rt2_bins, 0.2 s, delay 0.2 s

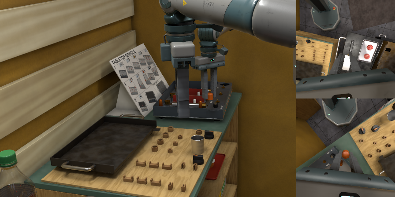R 363 -382 1000, 0 1 -100, 90 44 1, 30. L 542 328 1199, 0 0 -100, 0 100 0, 28. Base. Camera 629 1234 1528, -1 -95 -31, -100 3 -6

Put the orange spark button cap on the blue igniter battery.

0 122 117 116 128 128 128 254 128 128 128 128 128 128 200 128 128 128
